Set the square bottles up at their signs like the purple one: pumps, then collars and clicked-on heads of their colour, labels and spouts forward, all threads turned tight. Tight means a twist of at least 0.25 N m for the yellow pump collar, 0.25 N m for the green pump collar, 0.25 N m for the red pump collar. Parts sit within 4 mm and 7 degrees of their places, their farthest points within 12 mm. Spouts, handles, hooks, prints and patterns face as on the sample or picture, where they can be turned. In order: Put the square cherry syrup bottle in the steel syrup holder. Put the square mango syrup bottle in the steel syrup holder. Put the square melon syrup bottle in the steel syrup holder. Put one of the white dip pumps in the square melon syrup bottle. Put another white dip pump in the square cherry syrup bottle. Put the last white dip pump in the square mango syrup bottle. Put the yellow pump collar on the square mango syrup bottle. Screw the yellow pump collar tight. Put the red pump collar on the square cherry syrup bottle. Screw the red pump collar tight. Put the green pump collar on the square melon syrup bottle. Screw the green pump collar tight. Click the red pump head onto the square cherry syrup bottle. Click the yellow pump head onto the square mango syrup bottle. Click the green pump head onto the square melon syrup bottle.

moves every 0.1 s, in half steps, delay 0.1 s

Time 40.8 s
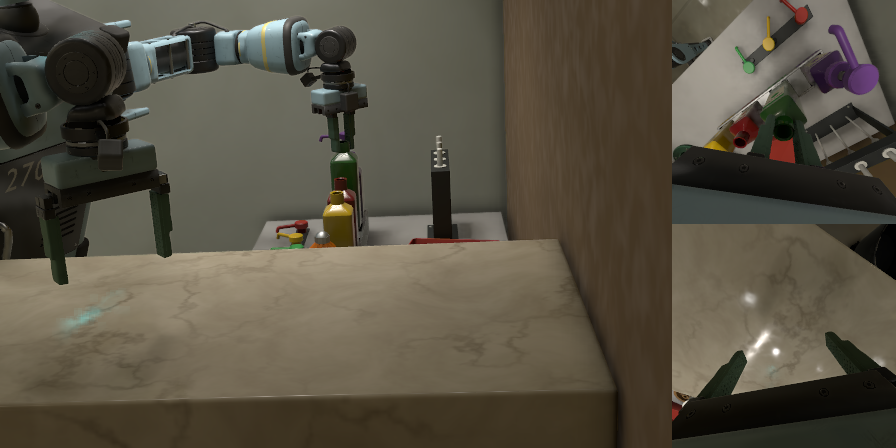C517 R430589523499600501418500442110e356551533 L491620787501600500580499560025e416565805

L498504500
L498504498
L500504498
L500502500
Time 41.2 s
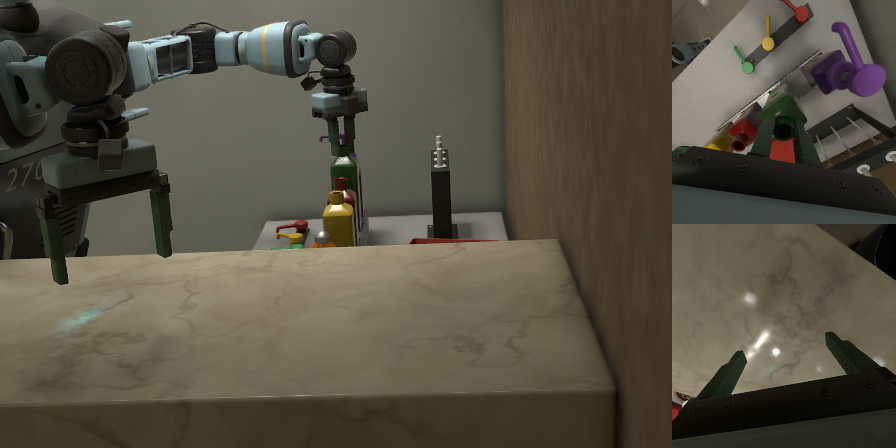C517 R430589523499600501418500442110e356551533 L491622787501600500580499560025e416565805

L500498500
hold
hold
L500508498
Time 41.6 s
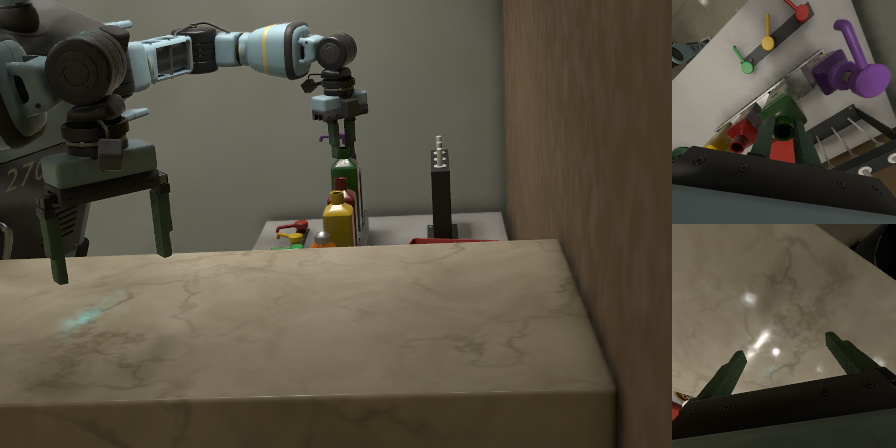C517 R430589523499600501418500442110e356551533 L491623787501600500580499560025e416565805

L500522498
L498532500500500502500
L498534500
L500526500
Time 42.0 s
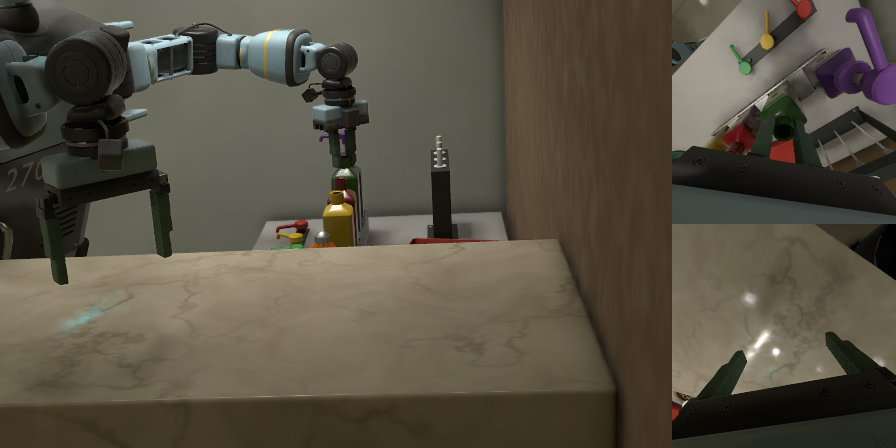C517 R430589523499600501418500442110e356551533 L491629787500600500580500560025e416565805

L500522500500500500535
L500510498
hold
hold
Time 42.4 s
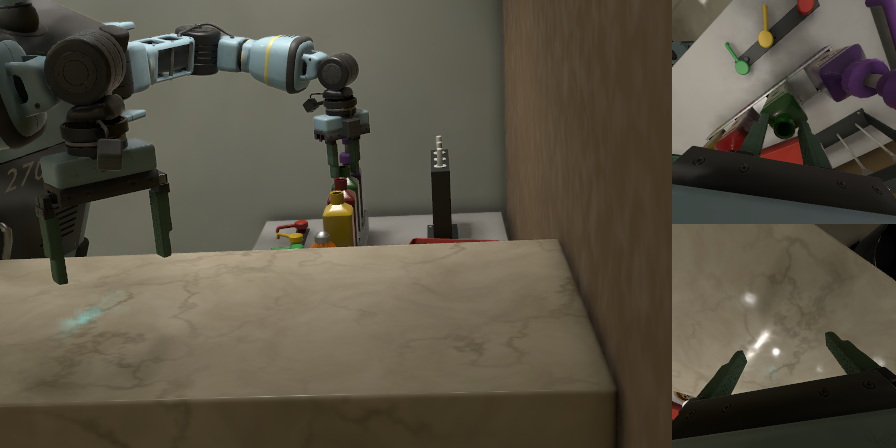C517 R430589523499600501418500442110e356551533 L491633787500600500580500560048e417565805

hold
hold
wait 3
L500486500
L500468502500502500480
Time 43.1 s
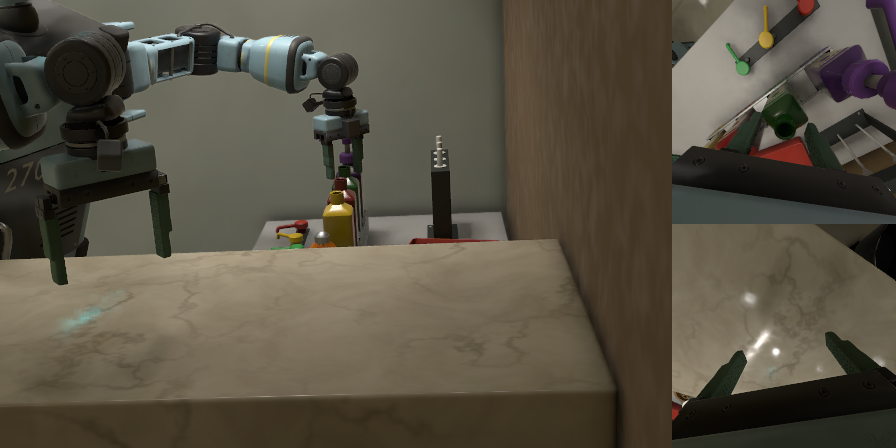C517 R430589523499600501418500442110e356551533 L491633787500600500580500560060e417565805

L507446505504514501500
L518432512509528505500
L552444525515548508500
L584466539521564509500
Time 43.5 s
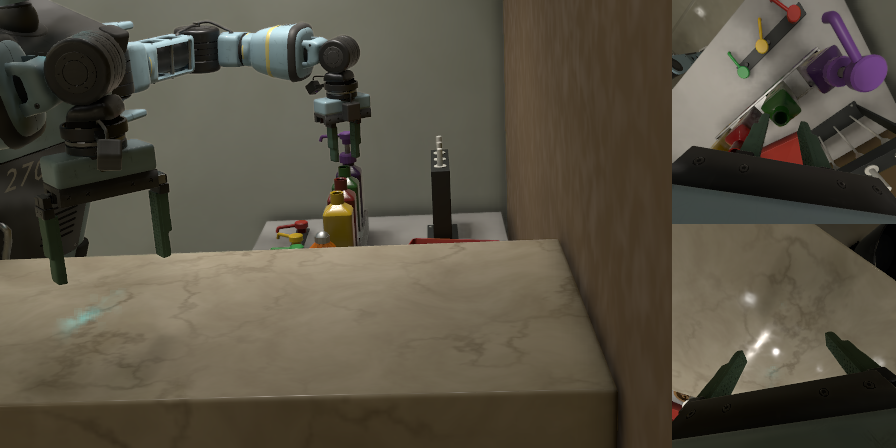C517 R430589523499600501418500442110e356551533 L492623788499600503586499551040e419564804

L606480548525572507500
L617484554529578502500e585486444
L621484556530582498500e578486439
L623482556529582492500e567492442
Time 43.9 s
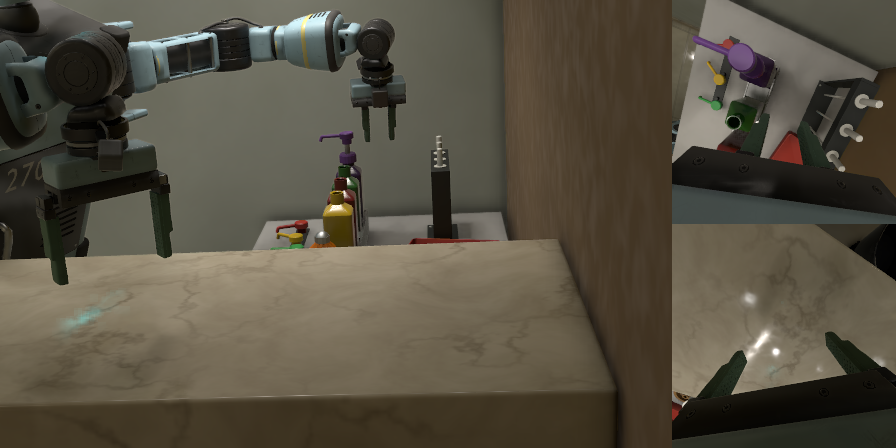C517 R430590523499600501418500442110e356551533 L510617796499598518600500508040e437562793

L612512551527578490500e550504451
L600536549524572487500
L572546537518558485500
L542546526514544488500
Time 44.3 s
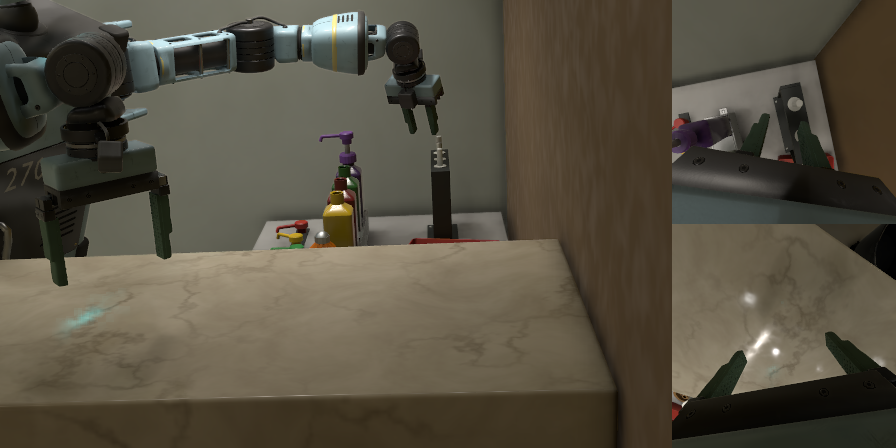C517 R430590523499600501418500442110e356551533 L537619809522592533584499446040e449563782

L525540517509532491500
L518530512505522493500
L511516505503512495500
hold
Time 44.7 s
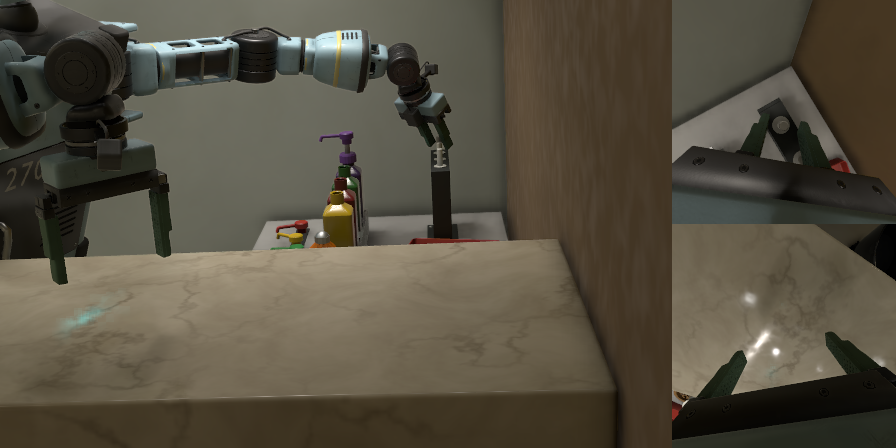C517 R430589523499600501418500442110e356551533 L544627813536587533567499426040e449567781

hold
L498500502
hold
L500500500
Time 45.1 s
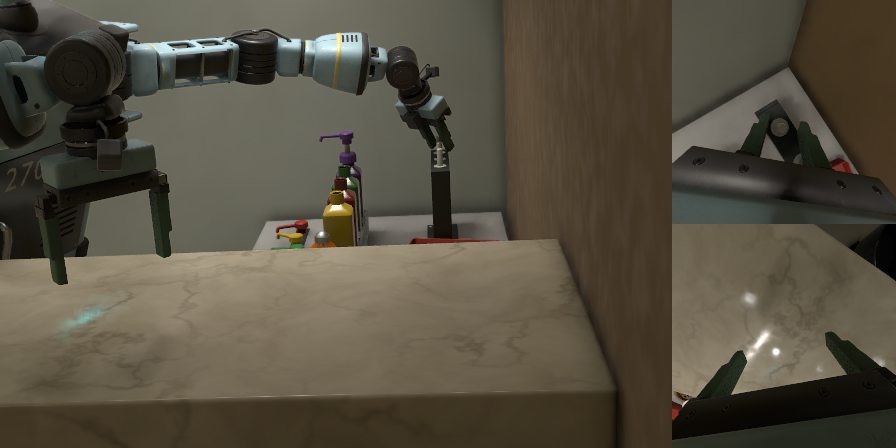C517 R430589523499600501418500442110e356551533 L544628813538587532566499425040e449567782

L500500500
L499500504
L499500504500500500469
L498500502
hold
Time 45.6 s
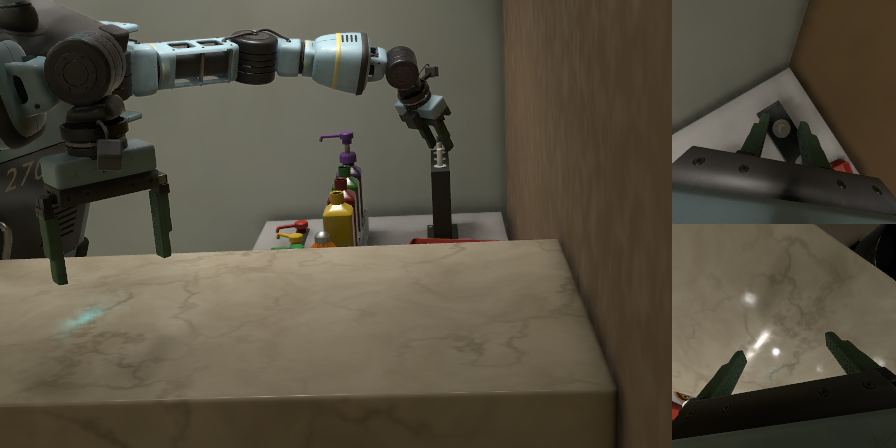C517 R430589523499600501418500442110e356551533 L544628814538587532566499425033e449567782

hold
L500500500500500500497
hold
L500492500
L500478500
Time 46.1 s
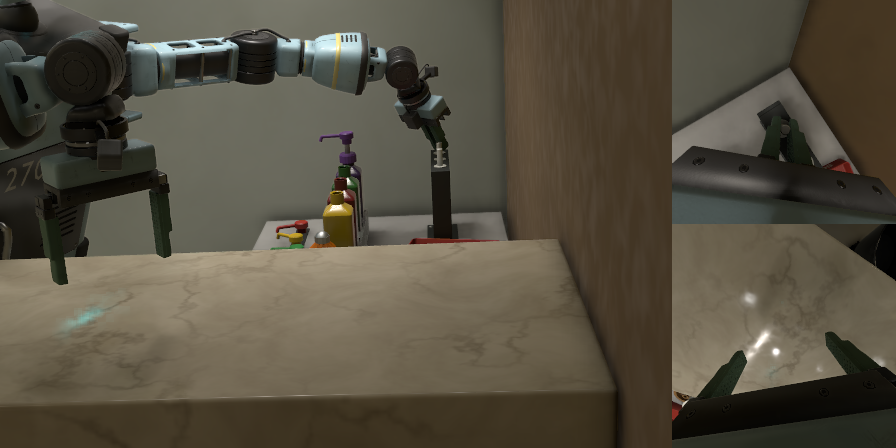C517 R430589523499600501418500442110e356551533 L544628814538587532566499425010e448567782

L502454500500508500500
L502426500500524500500
L502400498500538498500
L501382496500548498500
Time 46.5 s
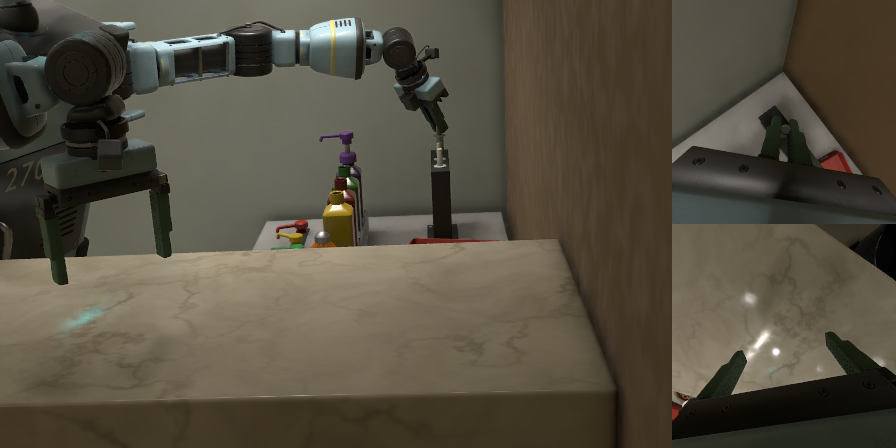C517 R430589523499600501418500442110e356551533 L544615814541587528556499417010e446564784

L501376494500554500500
L503374494500554500500
L503382490502552500500
L500394482502548500500
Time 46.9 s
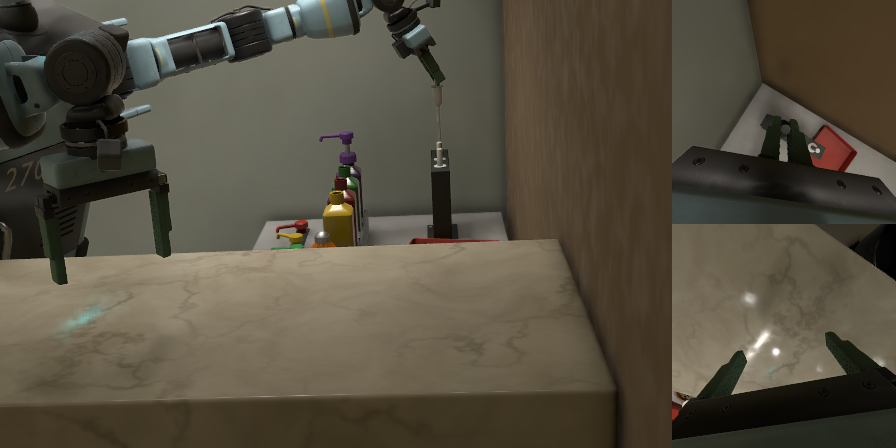C517 R430589523499600501418500442110e356551533 L545588813549587509520499402010e445557786

L495404466502546500500
L491424437502546500500e506458483
L488438411502548500500
L483442395502552500500
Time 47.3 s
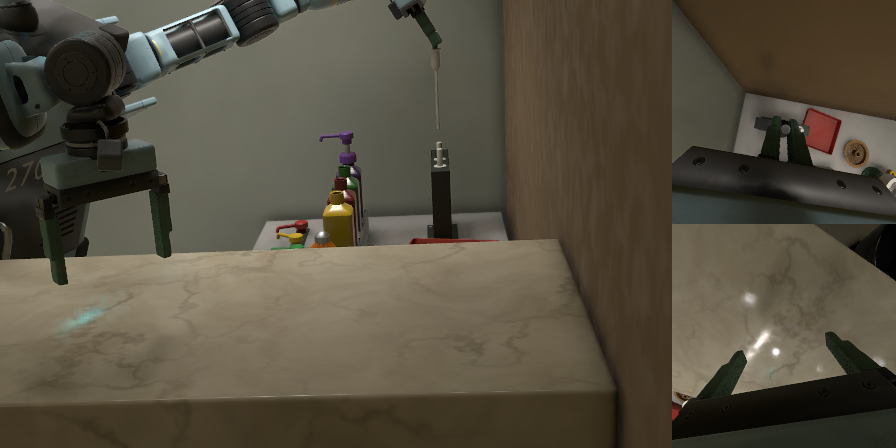C517 R430589523499600501418500442110e356551533 L544571804550587494489499401010e449547779

L483442389500554500500
L482440385500554502500
L476442388500552502500
L460456403500550500500e496488501
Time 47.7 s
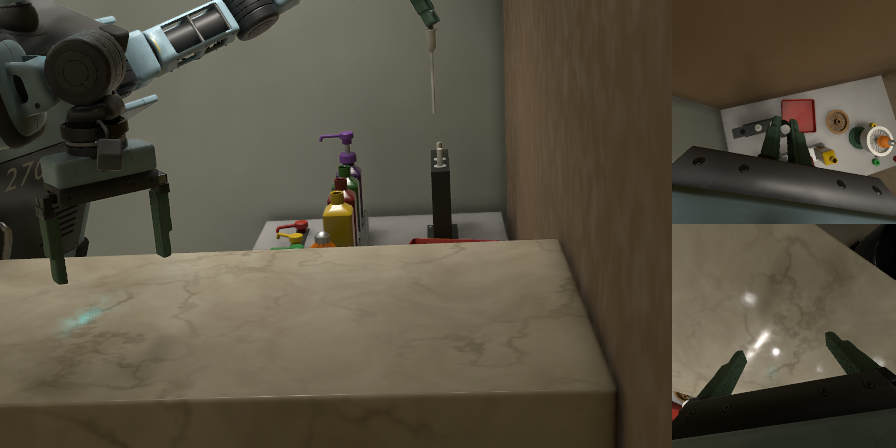C517 R430589523499600501418500442110e356551533 L540556777542587473447500415010e449543778

L441478425500548500500
L421512473498546500500
L411544512498548502500
L407562541498550502500
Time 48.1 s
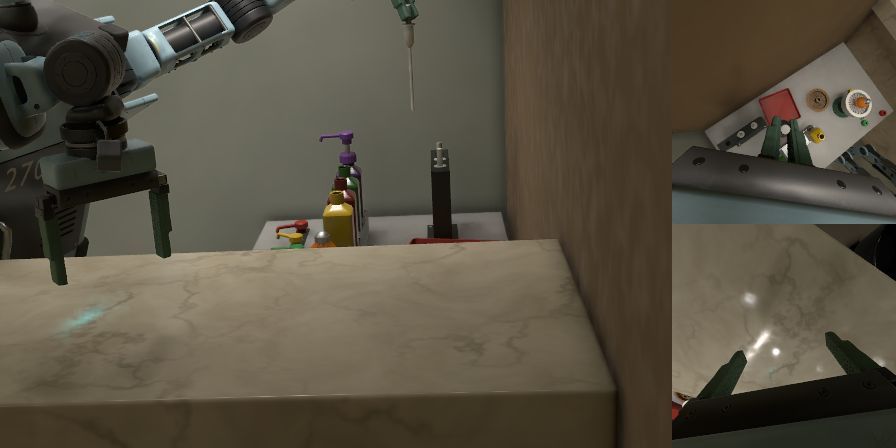C517 R430590523499600501418500442110e356551533 L526554765530586460420500440010e445545783

L406570553498554500500
L407572557498554500500
L407572559500554502500
L415566556500550502500
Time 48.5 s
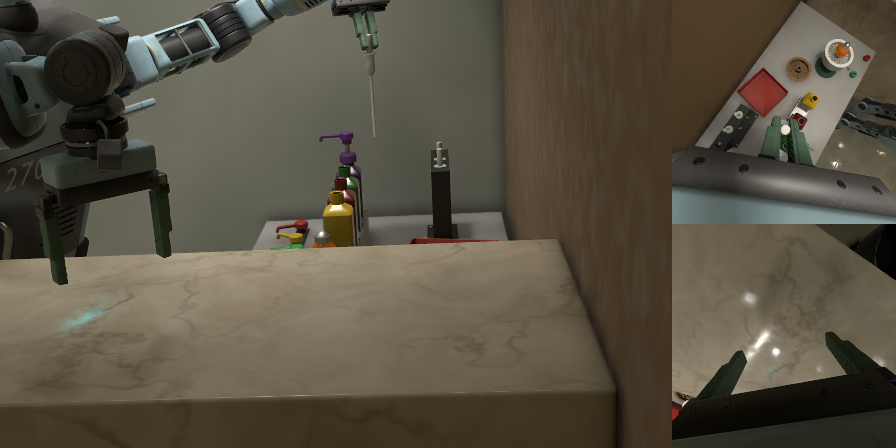C517 R430589523499600501418500442110e356551533 L505568776513586451403501476010e433556796

L428556548500542502500
L448540535500532502500
L469524521500520500500
L485512508
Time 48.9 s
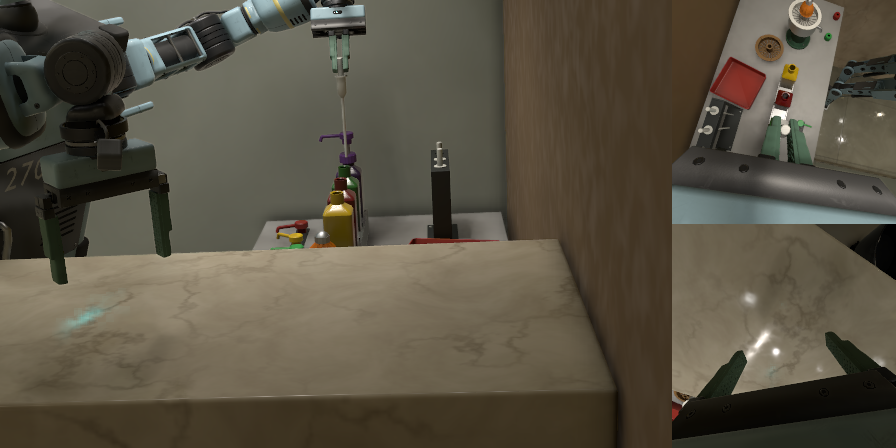C517 R430589523499600501418500442110e356551533 L492578785499587450400500502010e423561802

L494506503500502502500
hold
hold
hold
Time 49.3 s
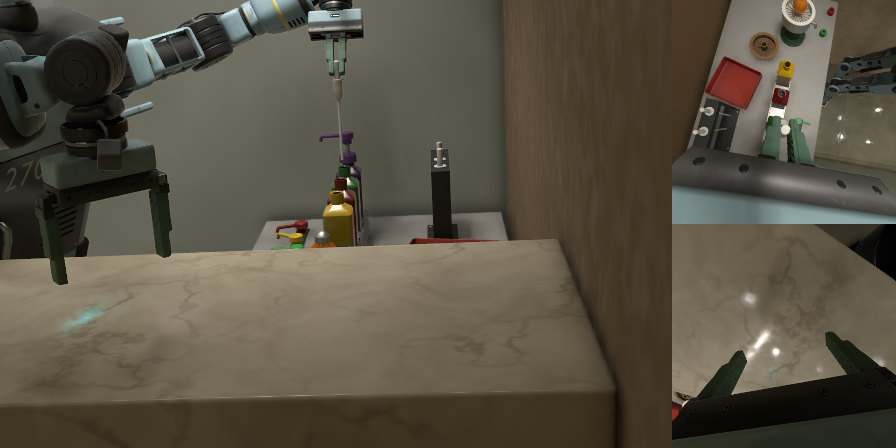C517 R430589523499600501418500442110e356551533 L490580786497587450400500507010e422561803

hold
L504506497
L505514495
L504532497
L502548500
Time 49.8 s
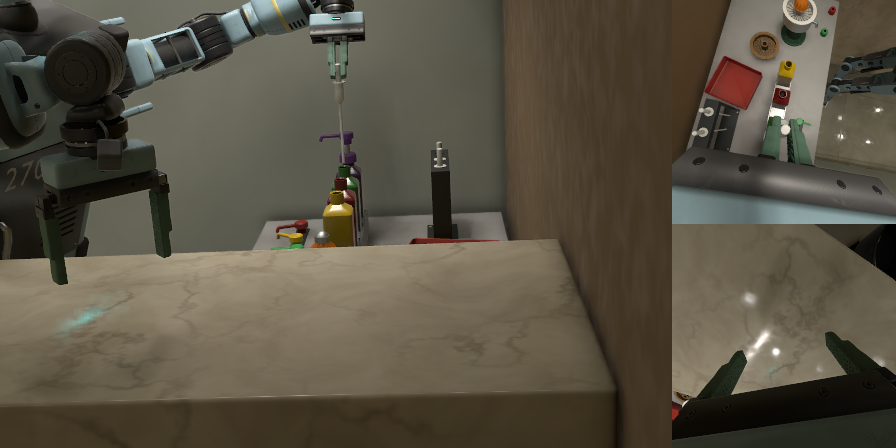C517 R430589523499600501418500442110e356551533 L491582785496587450400500507010e422561802

L500562500e485514510
L500572498e483516510
L500578500e485514508
L502578500498500498500e487508508
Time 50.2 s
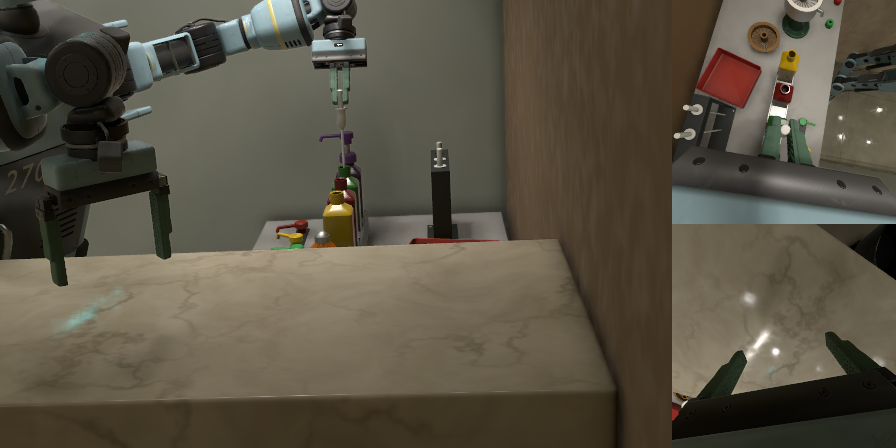C517 R430590523499600501418500442110e356551533 L491596785497587450400500507010e419564804

L500582500e491506505
L500578500e495504505
L500570500e500504500
Re500500502 L500560500e502506500
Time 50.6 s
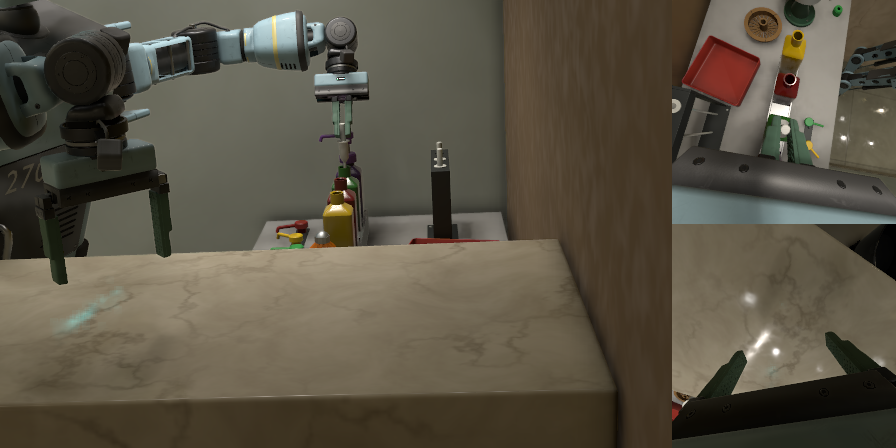C517 R430589523499600501418500442110e356551533 L491614785497586450400500506010e417565805

L500546500
L502534498
L500528498
L502518498500500500530
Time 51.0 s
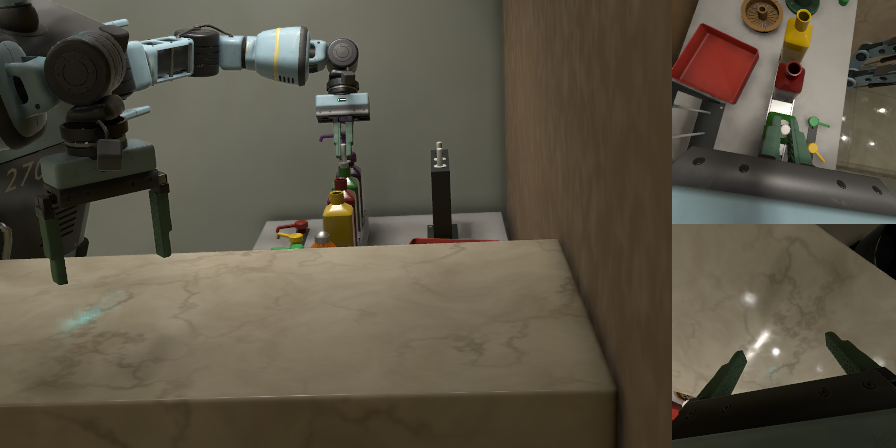C517 R430590523499600501418500442110e356551533 L491624785497587450400500506010e417566805

L500510500
hold
hold
hold
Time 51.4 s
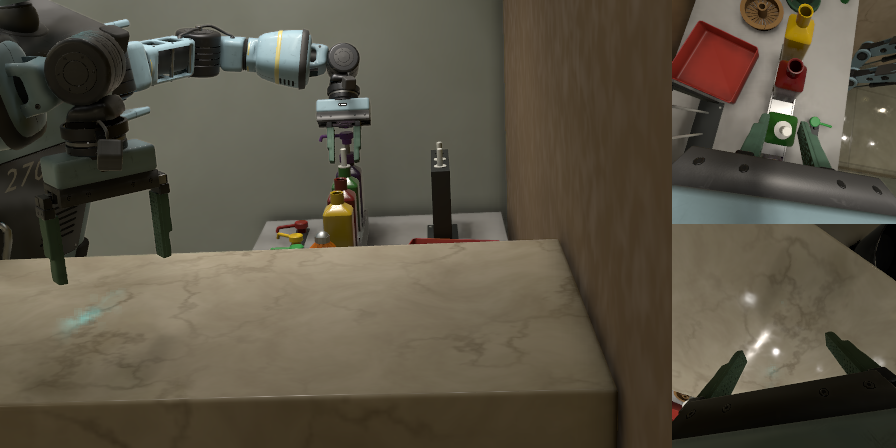C517 R430589523499600501418500442110e356551533 L491626785497587450400500506040e418566804

hold
hold
hold
L501488508
L502472516500498500500
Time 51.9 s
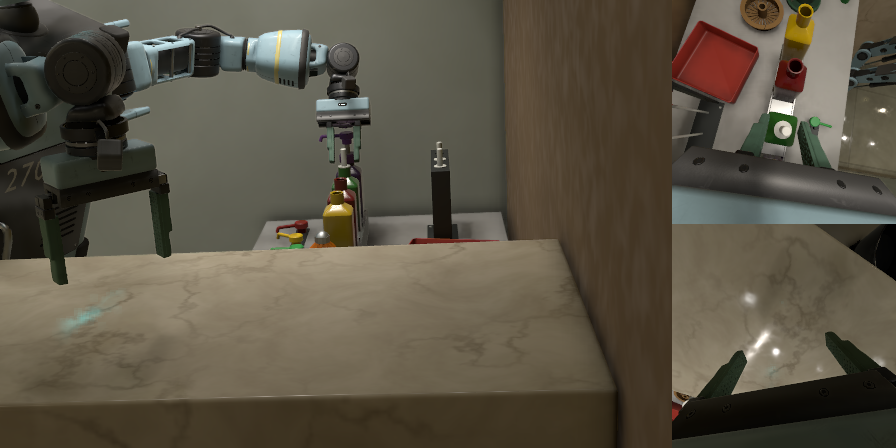C517 R430589523499600501418500442110e356551533 L491625785497587450400500506040e417566805

L506450527500492500500
L517434538500482500500
L551440535500464500500
L588456524500446500500
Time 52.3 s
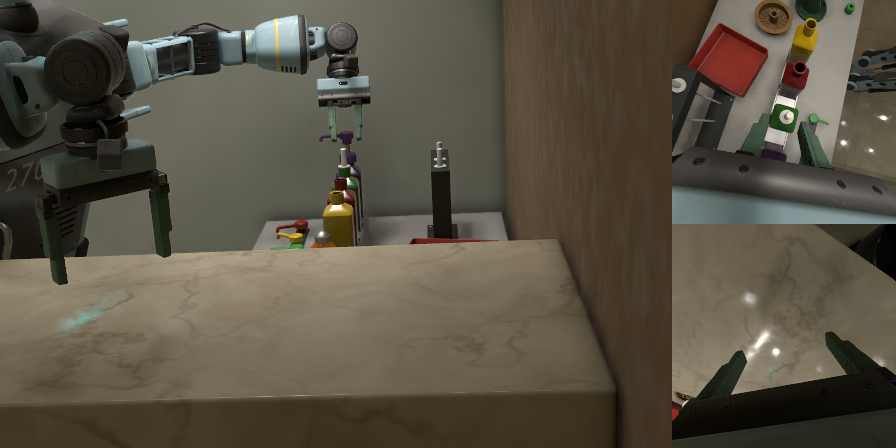C517 R430589523499600501418500442110e356551533 L494614792502586450400500496040e417565805

L615468516500434500500
L627476515502428500500
L629494512502426500500
L627516511502426500500
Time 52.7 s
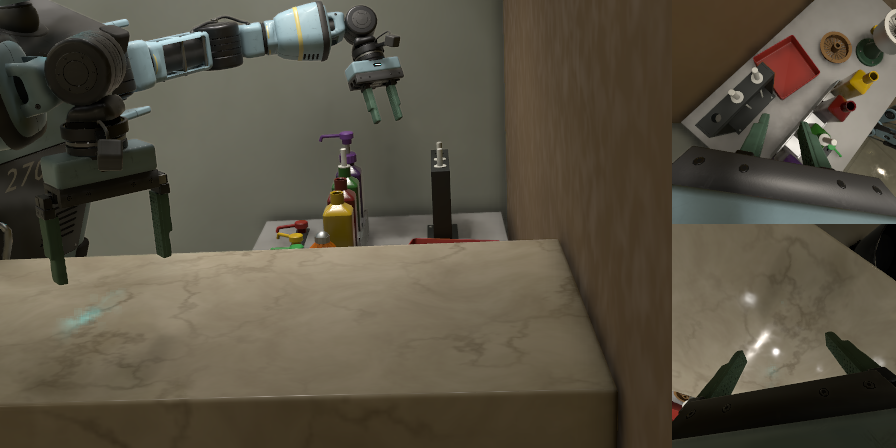C517 R430589523499600501418500442110e356551533 L519607796526587457414500449040e429563798

L608550507500430500500
L583574501502434500500e538508466
L553576501502446500500
L530562498500460498500
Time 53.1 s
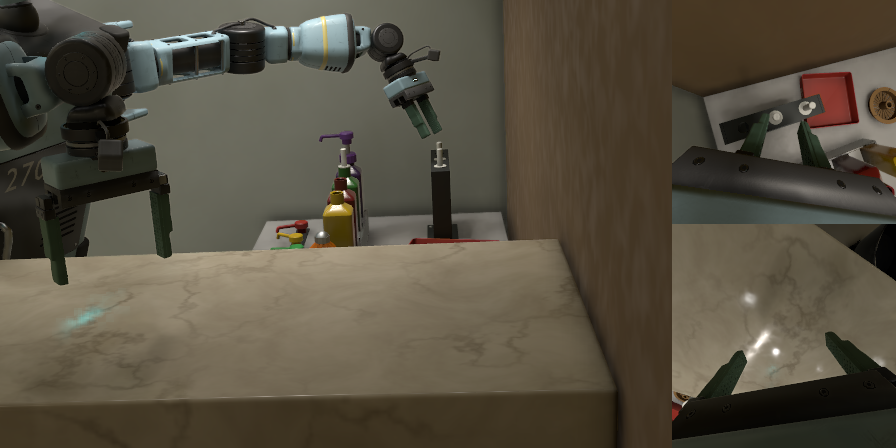C517 R430589523499600501418500442110e356551533 L540618797543587475450500414040e443563788

L516548500500472500500
L512532498502480500500
L506518499502488500500
L502508500
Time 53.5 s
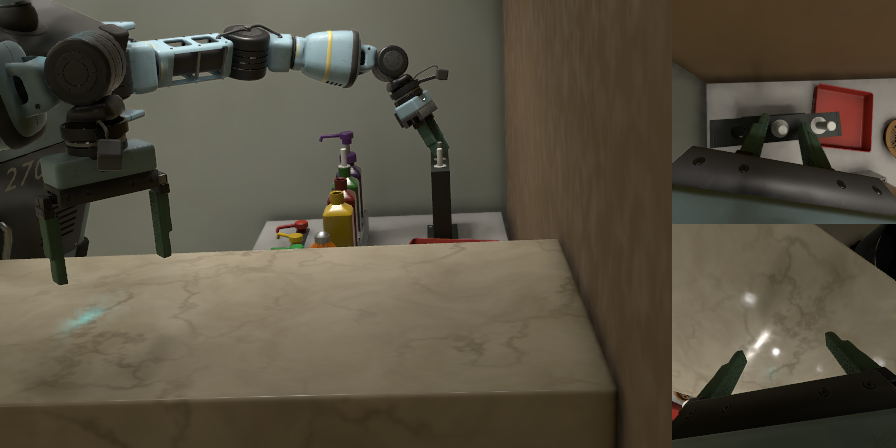C517 R430589523499600501418500442110e356551533 L543627797547587484468500405040e444565787

hold
hold
L500500502
L499500504500500500468
hold
